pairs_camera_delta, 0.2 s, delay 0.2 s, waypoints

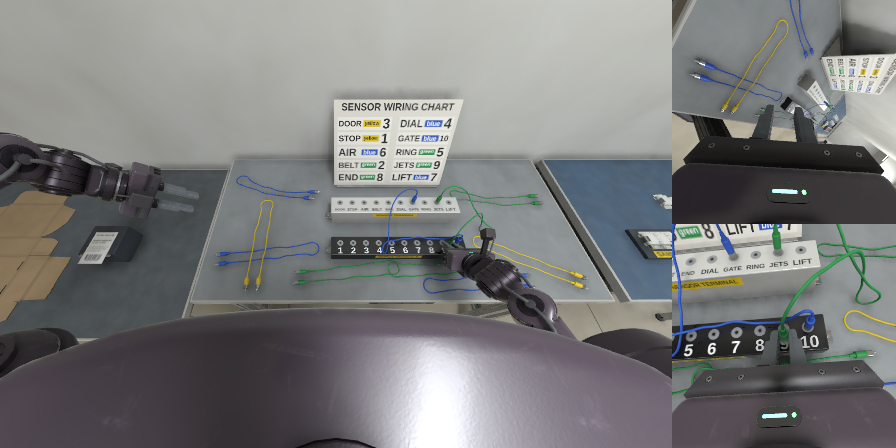R 351 69 689, 0 -26 97, 100 0 0, 12. L -364 -56 561, 65 17 74, 53 -79 -29, 28. Base. Head 0 60. Camera 709, 0 -50 -87

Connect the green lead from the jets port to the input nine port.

R: position x=+0 y=-24 z=+16 rotation rx=+0.0 ry=+0.1 rz=+0.1 grip=-12 | L: position x=+0 y=+0 z=+0 rotation rx=+0.1 ry=-0.1 rz=+0.1 | base forward=-1 left=+0 turn_left=+0.0 | head pan=-0.1 tilt=+0.0
